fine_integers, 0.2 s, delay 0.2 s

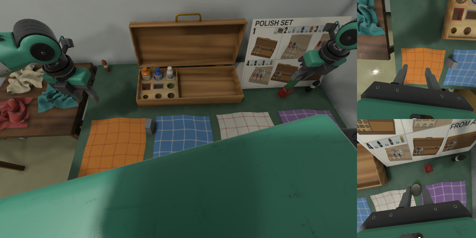R 400 -580 959, 17 -4 -98, -21 -98 0, 26. L 492 203 981, 0 1 -100, -34 -94 -1, 48. Base. Head -15 62. Camera 115 -18 1408, 45 -12 -88, -26 -97 0
40040,-57954,95922,30931,-3356,2744,2643,49204,20274,98062,-30856,5419,17,4831,0,0,0,-2629,10827

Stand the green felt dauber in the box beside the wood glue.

43526,-49902,96183,30941,-3345,2760,1647,49230,20243,98082,-30865,5421,10,4831,-1,-1,-2,-2629,10825
